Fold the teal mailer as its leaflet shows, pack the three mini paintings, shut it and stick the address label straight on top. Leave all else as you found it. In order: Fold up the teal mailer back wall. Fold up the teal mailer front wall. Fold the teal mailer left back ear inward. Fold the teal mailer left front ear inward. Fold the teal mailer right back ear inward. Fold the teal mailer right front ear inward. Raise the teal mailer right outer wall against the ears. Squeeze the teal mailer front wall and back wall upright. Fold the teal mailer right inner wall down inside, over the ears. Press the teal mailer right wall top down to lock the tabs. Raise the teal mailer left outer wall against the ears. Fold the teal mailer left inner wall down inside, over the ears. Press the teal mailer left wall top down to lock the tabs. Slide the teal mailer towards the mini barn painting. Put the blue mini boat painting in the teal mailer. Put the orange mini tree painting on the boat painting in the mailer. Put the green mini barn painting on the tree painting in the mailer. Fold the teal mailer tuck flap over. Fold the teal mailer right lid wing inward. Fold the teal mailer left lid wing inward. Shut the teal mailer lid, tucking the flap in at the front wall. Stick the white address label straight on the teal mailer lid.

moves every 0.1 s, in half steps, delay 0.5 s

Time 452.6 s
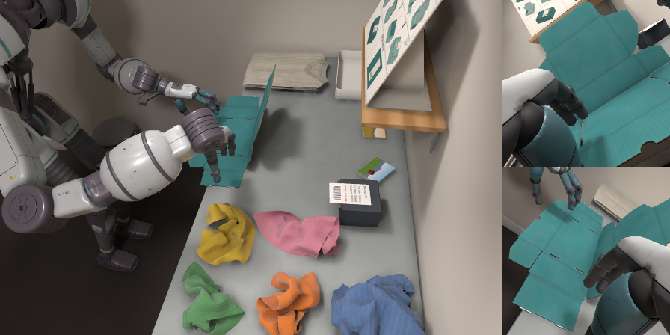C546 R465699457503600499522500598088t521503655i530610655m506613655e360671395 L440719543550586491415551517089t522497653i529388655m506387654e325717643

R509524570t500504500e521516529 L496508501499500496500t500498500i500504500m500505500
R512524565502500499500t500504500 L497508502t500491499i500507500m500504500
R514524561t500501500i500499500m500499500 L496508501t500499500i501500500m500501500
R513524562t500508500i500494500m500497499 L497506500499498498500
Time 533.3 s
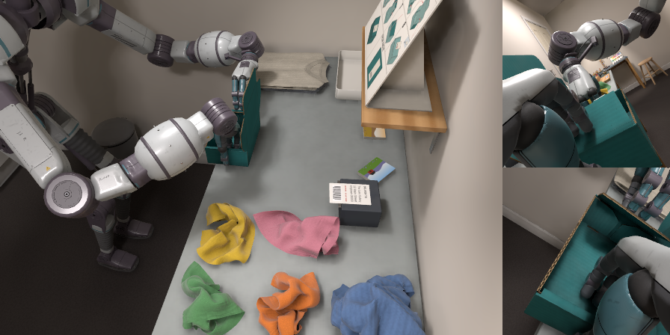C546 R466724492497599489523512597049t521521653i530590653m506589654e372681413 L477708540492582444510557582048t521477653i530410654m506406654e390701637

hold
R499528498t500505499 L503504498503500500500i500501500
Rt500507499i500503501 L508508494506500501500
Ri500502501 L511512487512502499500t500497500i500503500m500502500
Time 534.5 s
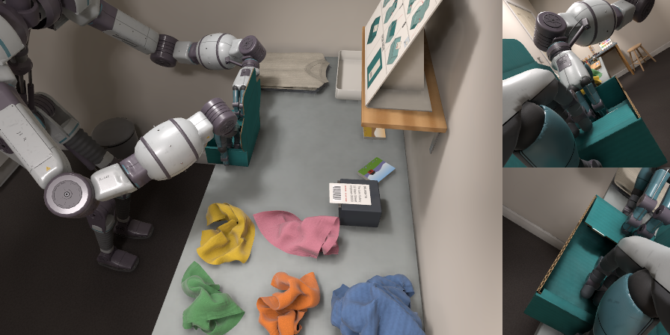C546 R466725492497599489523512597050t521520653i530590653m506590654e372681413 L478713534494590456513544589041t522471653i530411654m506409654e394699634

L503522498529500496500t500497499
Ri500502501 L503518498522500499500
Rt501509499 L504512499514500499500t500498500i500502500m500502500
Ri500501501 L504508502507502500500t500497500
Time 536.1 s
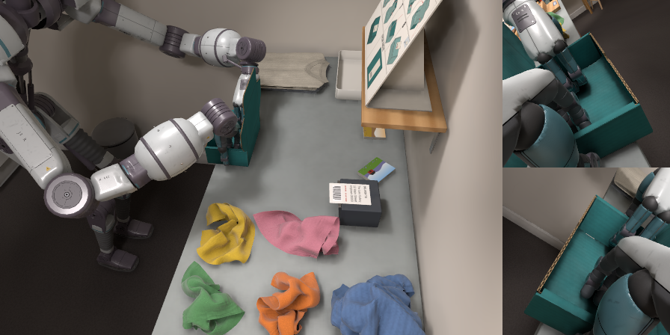C546 R466725492497599489523511597050t521520653i530590653m506590653e372681413 L479720535500600500517500599027t522463652i530417654m506415654e407689632

Lt500495499i500505499
Lt500494499i500505499m500504499
Lt500493498i500506499
L504502502t501492498m500504499
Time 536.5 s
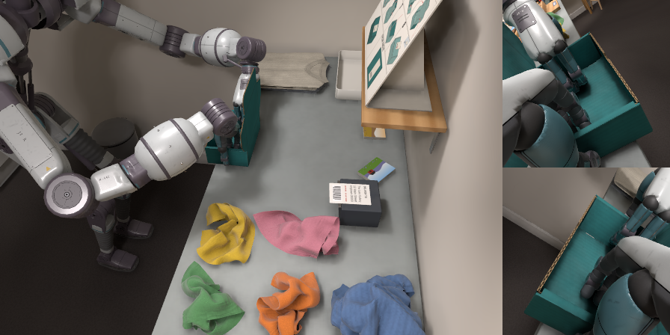C546 R466725492497599489523511597050t521520653i530590653m506590653e372681413 L479720535500600500517500599023t522461652i530418654m506417654e407689632

L505502506t501490498i500507499m500505499
L505500506502502499500t501490497i500508498
Lt501489497i500510497m500506498
Lt501488497i500512497m501508498
hold
Lt501487496i499512497
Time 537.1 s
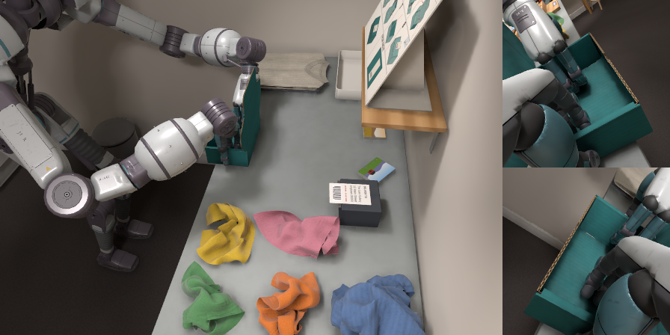C546 R466725492497599489523511597050t521520653i530590653m506590653e372681413 L479720535500600499517501599020t522460652i530420654m506418654e407689632

Lt501486495i499513496m500508497
Lt501485495
Lt501484495i500514496m500509497
hold
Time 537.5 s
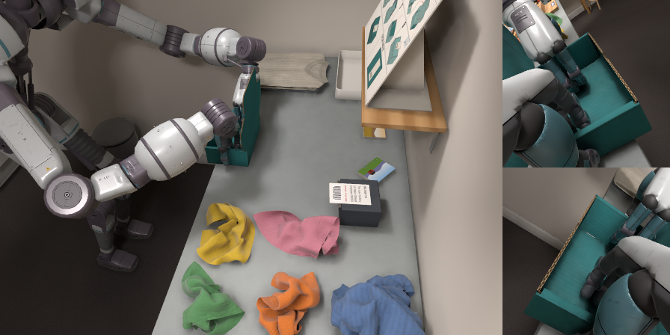C546 R466725492497599489523511597050t521520653i530590653m506590653e372681413 L479720535500600500518500598018t522458652i530420654m506418654e407689632

Lt501482494i500515495
hold
L504498502t502481493i500516495m501510496
L501496502
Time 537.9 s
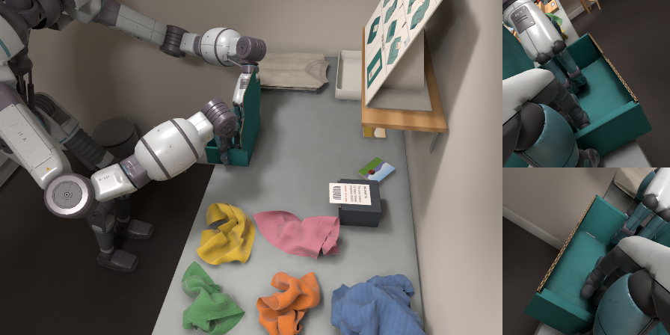C546 R466725492497599489523511597050t521520653i530590653m506590653e372681413 L479720535500600500518500598018t522458652i529420654m506419655e407689632

L500494500t502478492i500518494m500511496
Lt502477491i499517494
Lt502476491i499516494m500508497
Lt502476491i499514495m501507498
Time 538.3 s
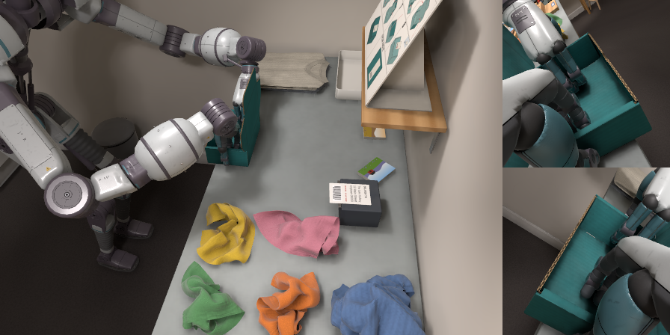C546 R466725492497599489523511597050t521520653i530590653m506590653e372681413 L479720535500600500518500598017t522458652i530421654m506419655e407688632

Rm500500501 Lt502476491i500512496m501505499
Rt501510499 Lt503475489i500513495m500506498
Lt503473489i500515495m500507498
Lt503472488i499516494m500508497
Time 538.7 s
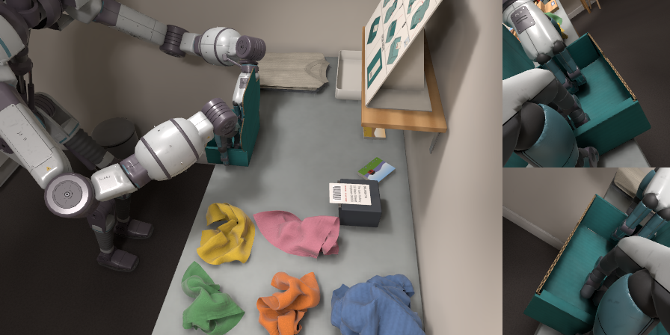C546 R466724493497599489523511597050t521520653i530589653m506590653e372681413 L479720536500600500517500598007t523455651i530428652m506426652e407688633

R498524497 Lt503471488
R498508497t500506500i500504502m500503501 Lt503470487m500508496
R496488498t500501500i500507502m500507501
R496456501494504499500t500497500i500509501m500509500
R496424505498510497500t500496500i500508500m500507500
R496412505503522493500t500497500
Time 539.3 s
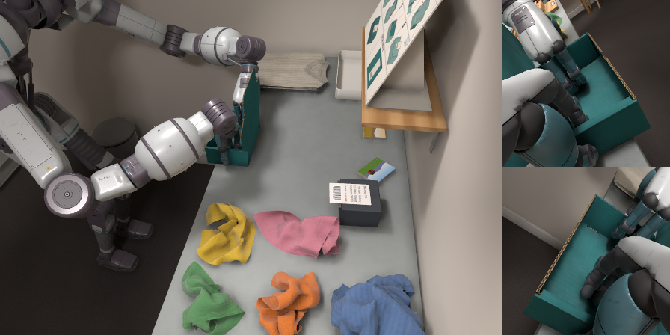C546 R466725493497599489523511597050t521519653i530589653m506590653e372681413 L479720536500600500517500598004t522453652i529430653m506429653e407688633

R494422505504530492500i500501500
R490440510506536491500
R484458519506538488500t500501500 L503502498
R474478526508538487500 L504504499
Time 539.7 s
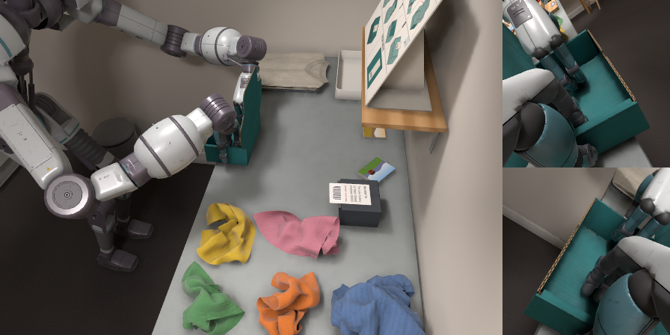C546 R466719492497599487525513596060t521517653i530597654m506597654e373680412 L480719535500600500518500598003t522453652i528430653m505428653e408688633

R467492533508538487500 L507504500
R466498539507538490500t500501500 L506504498
R468502541507538490500 L506504498
R468502541506538488500 L504504499t504472487i501517493m501510496
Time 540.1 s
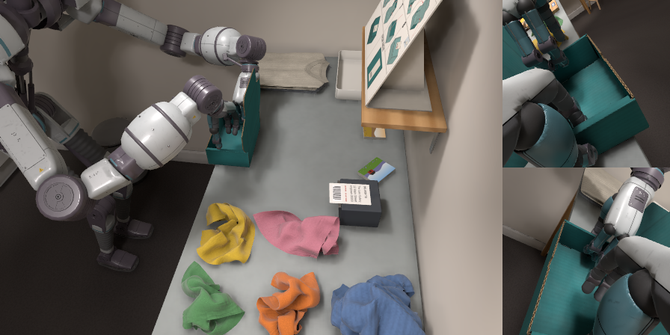C546 R465704494501600491545508589064t521515653i530599654m506599654e371678409 L479719535500600500518500598003t522452651i528429653m505428653e408688633

R465502540508538487500
R463500541508538487500 L502500499
R465502540506538488500
R466502542506538488500
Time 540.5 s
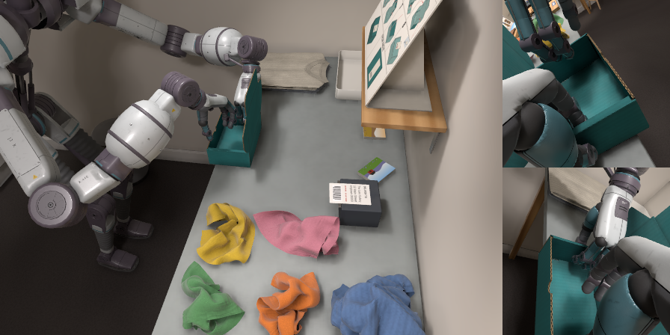C546 R459702501507600495567499574063t521516653i530599654m506599654e364683408 L481719535500600500518500598003t522452651i528429653m505428653e408688632

R469502542506538488500
R475504540506540488500
R485506541506540488500
R499510543506538488500
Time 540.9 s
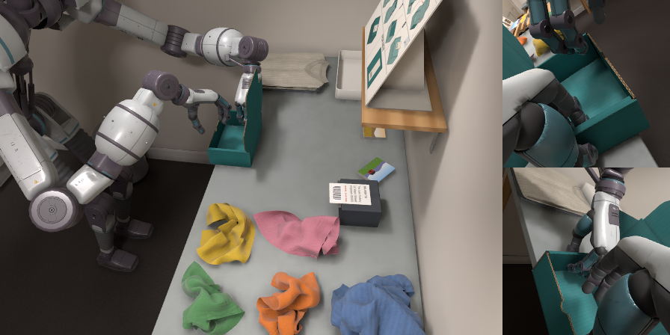C546 R452702509514599498584489553063t521517653i530599654m506599654e357692412 L481720535500600500518500598003t522453651i530429653m506428653e408688631

R513514545505538489500
R524518547505538489500e511538588
R529522553505538489500e515534593
R536522560503534488500e518528598
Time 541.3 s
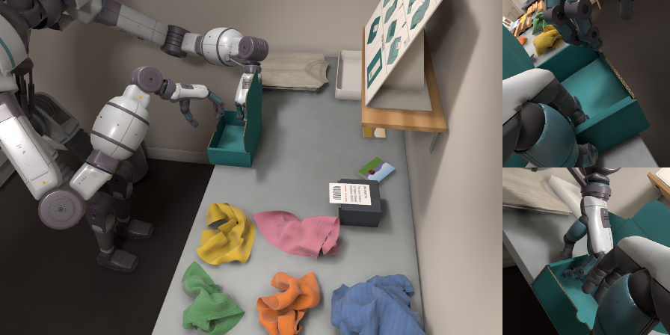C546 R447702517521598498594480528062t521517653i530599654m506599654e353703422 L481720535500600500518500598003t523453651i530429653m506428653e408688631

R537524565503530490500e521522598
R534522557503522493500
R525516541501514494500
R512508521
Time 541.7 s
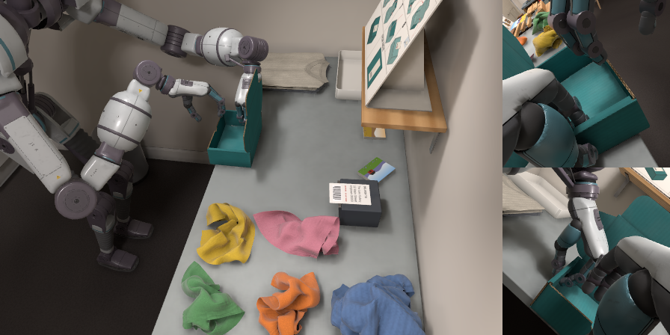C546 R450704525528596497596472501062t521517653i530599654m506599654e352712439 L481720535500600500518500598003t523453651i530429653m506428653e408688631

R505504506
hold
hold
Lt503472488i499516494m501511495
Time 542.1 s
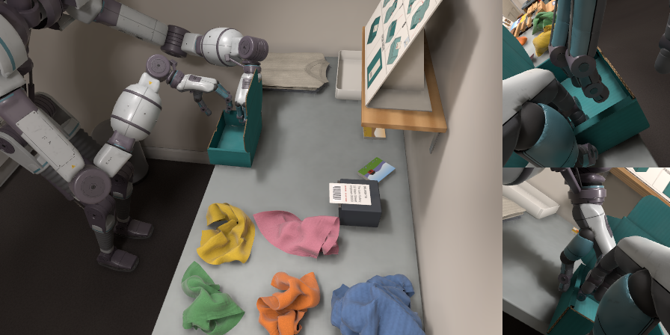C546 R457708537533594494593467482062t521517653i530599654m506599654e356717457 L481720535500600500518500598003t523453651i530429653m506428653e408688631

R499502498
R499504496
R498506494500498500500
R500508493500496500500
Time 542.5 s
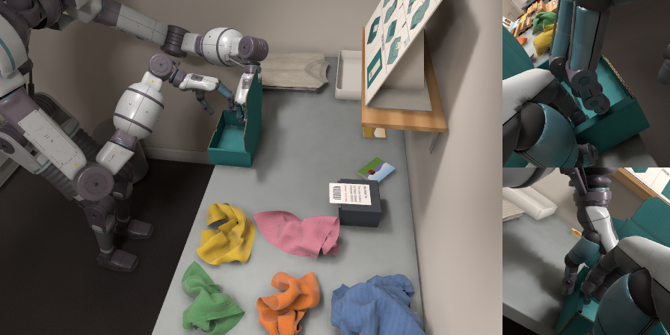C546 R458708538534594493592466481062t521517653i530599654m506599654e357717461 L481720535500600500518500598003t523453651i530429653m506428653e408688631

R500510493
R500510493500498500500
R500512497
R500512500
R500514500
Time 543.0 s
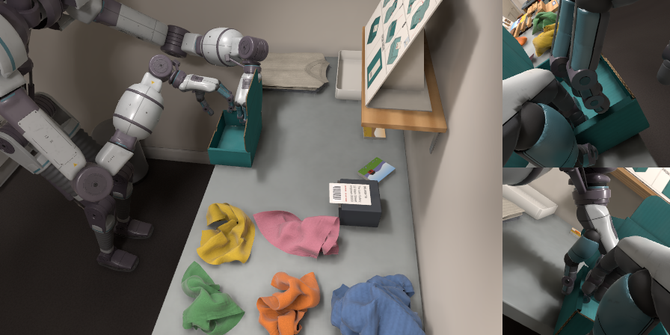C546 R457709538534594493592466481062t521517653i530599654m506599654e356717460 L481720535500600500518500598003t522453652i529429653m506428653e408688631

R500518500
R502520499i500499501
R502524499
R502528499i501498501
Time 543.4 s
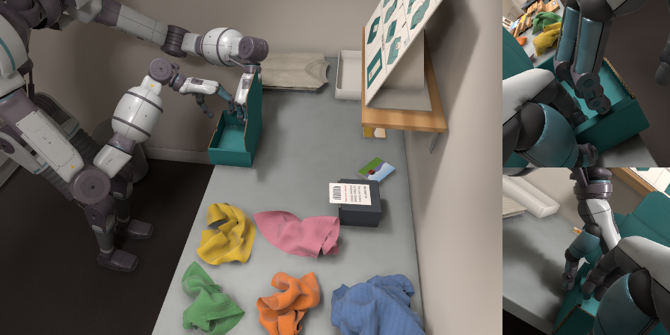C546 R457711537534594494592466483062t521517653i530599654m506599654e354717458 L481720535500600500518500598003t522453652i529429653m506428653e408688631

R503532498
R504536499i501497500e502500496
R506538498i501496500e502500496
R506540498i501495501
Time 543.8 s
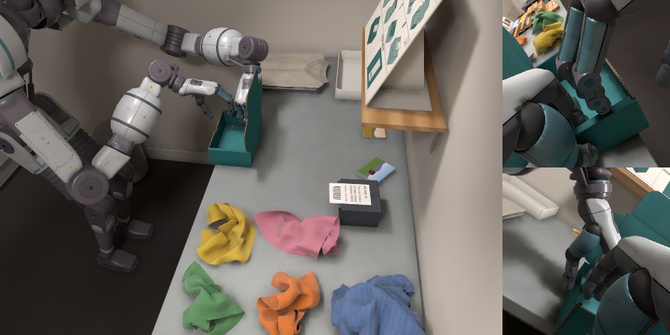C546 R457712537536593494592464483063t521517653i529601654m506599654e353718457 L481720535500600500518500598003t522452652i529429654m506428653e408688631

R506540498i502494501 Lm500512493
R506540498i502493501
R508538497i501489501
R506536495499500516500i500486501
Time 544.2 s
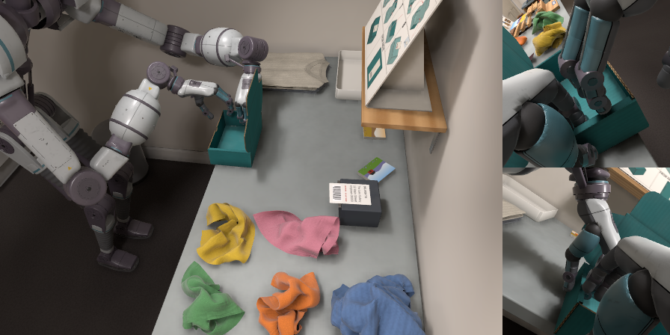C546 R457712537538592494591461483064t521517653i529602654m506599654e352718456 L481720535500600500518500598003t522452652i529429654m506428653e408688631

Ri500484500
Ri500482500
Ri499480499
R505534496i499479499
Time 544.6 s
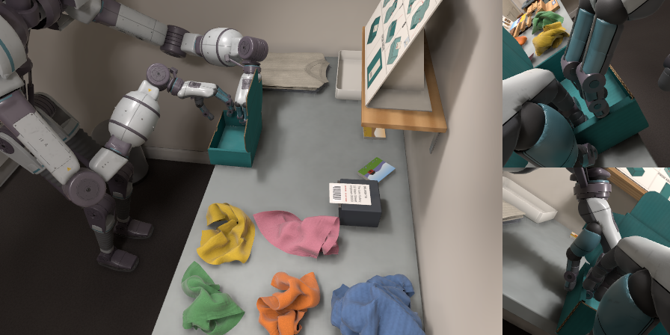C546 R457713537540592494590460483066t521517653i530607655m506599654e351718456 L481720535500600500518500598003t522452651i529429654m506428653e408688631

R502522496i499477498
R495506494i499476498
R487480482i498474498
R474454467i498475497e512490486
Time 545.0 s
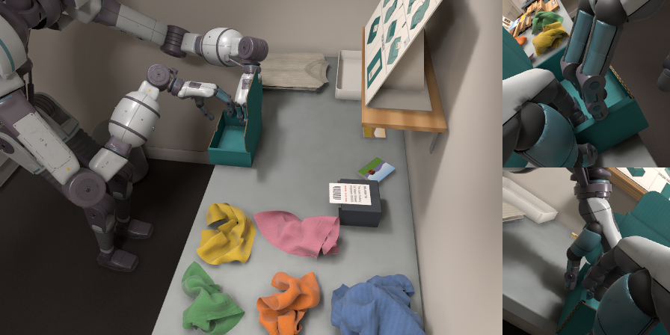C546 R457713537540592495590460483066t521517653i531608655m506599654e351718455 L481720535500600500518500598003t522452651i529428654m505428653e408688631

R462442441i499484498e501486460
R456440418i500508501e486484439
R453456408500496503500i500516502e469484423
R460464410500492503500i500516502e462482414
R481476425500482503500e467474410
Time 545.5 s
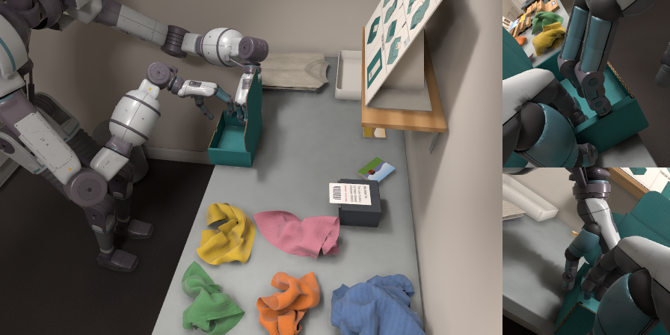C546 R456711536537593494591463483061t521517653i531596655m506599654e352718456 L481720535500600500518500598003t522452651i529428654m505428653e408688631

R502488442500472503500i500504500e473464408
R513496453498464501500e477456403
R511496457500460500500e476446399
R504490458501458502500e471438395
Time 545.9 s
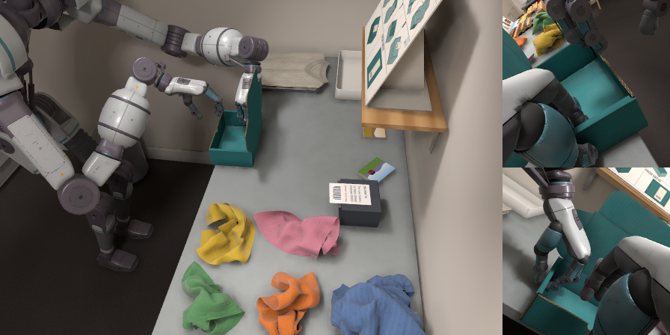C546 R448701522534594495592465484057t521517653i530590654m506599654e349715444 L481720535500600500518500598003t522452651i529428654m505428653e409688631

R497486455503458500500e468430395
R489482454503458500500
R482482451503460500500
R480472438503468500500
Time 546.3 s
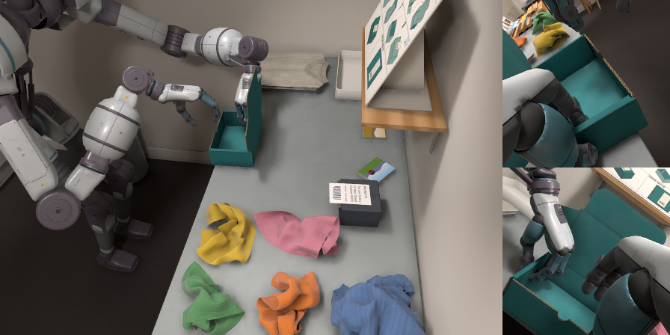C546 R447697509534594499594466500062t521517653i530599655m506599654e344709426 L481720535500600500518500598003t522452651i529428654m505428653e408688631

R480466421501476502500
R481464405
R483460391501498502500 Lt503474489m501513493
R486460385502508503500
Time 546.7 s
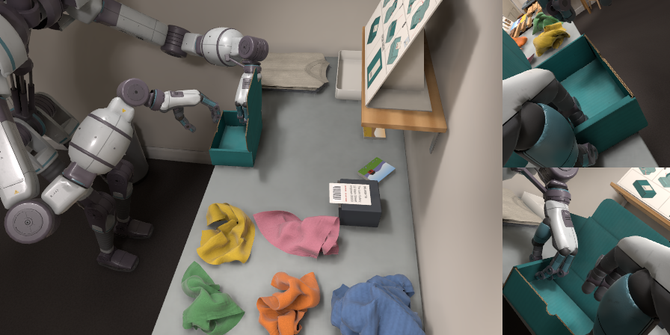C546 R446695501532594509590467527062t521517653i530599655m506599654e338696405 L481720535500600500518500598003t522452651i529428654m505428653e408688631

R489460382502514503500
R490462384500520503500e434410449
R489462385498524501500
R487458386498526501500
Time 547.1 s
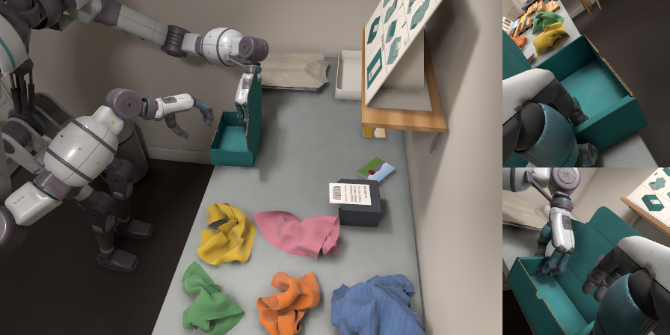C546 R443688487530594514584467542062t521517653i530599655m506599654e329679387 L481720535500600500518500598003t522452651i529428654m505428653e408688631

R484460388500528503500
R484460393498530501500
R485464400498532501500
R488468408498536501500
